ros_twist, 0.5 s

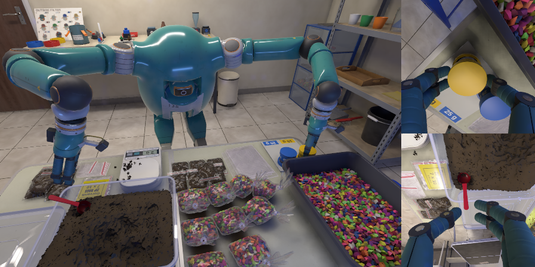R 557 -372 184, -3 -35 -94, 99 -11 0, 20, tips 0 -19 145, 12 18 147, -12 18 146. L 502 418 67, 1 0 -100, 66 -75 1, 54, tips 0 35 145, 12 -35 146, -12 -35 146. Base. Camera 1019 -131 576, -80 19 -56, 24 97 -1

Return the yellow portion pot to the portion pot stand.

right_twist: {linear: {x: 0.000, y: 0.000, z: 0.000}, angular: {x: 0.00, y: 0.00, z: 0.00}}
right_gripper: {position: 0.019}
right_thumb: {thumb_x: 0.000, thumb_y: 0.000, thumb_z: 0.000}
right_index: {index_x: 0.000, index_y: 0.000, index_z: 0.000}
right_middle: {middle_x: 0.000, middle_y: 0.000, middle_z: 0.000}
left_twist: {linear: {x: 0.000, y: 0.000, z: 0.000}, angular: {x: 0.00, y: 0.00, z: 0.00}}
left_gripper: {position: 0.064}
left_thumb: {thumb_x: 0.000, thumb_y: 0.041, thumb_z: 0.007}
left_index: {index_x: 0.000, index_y: -0.033, index_z: 0.004}
left_middle: {middle_x: 0.000, middle_y: -0.033, middle_z: 0.004}
cmd_vel: {linear: {x: 0.000, y: 0.000}, angular: {z: 0.000}}
